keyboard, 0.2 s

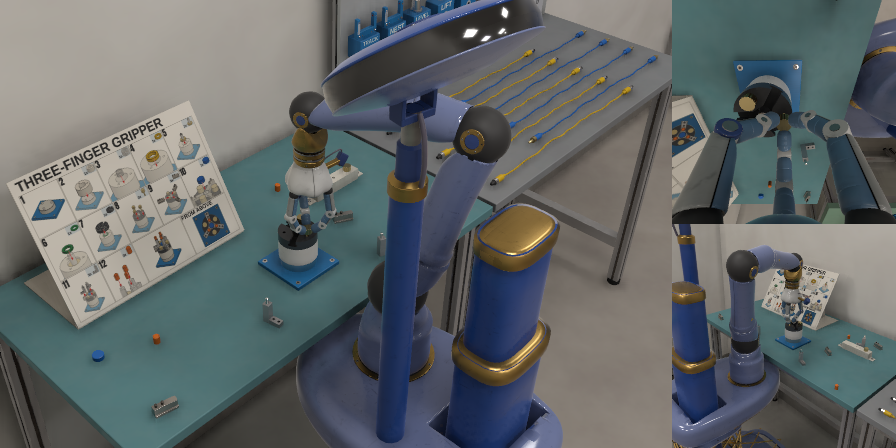R -46 1051 1377, -2 100 -2, 27 -1 -96, 14, tips 0 -14 146, 12 8 146, -14 8 146. Base. Camera 1170, 1 61 80, 100 -1 0

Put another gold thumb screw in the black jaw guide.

> f5 x13 index -1 -1 0
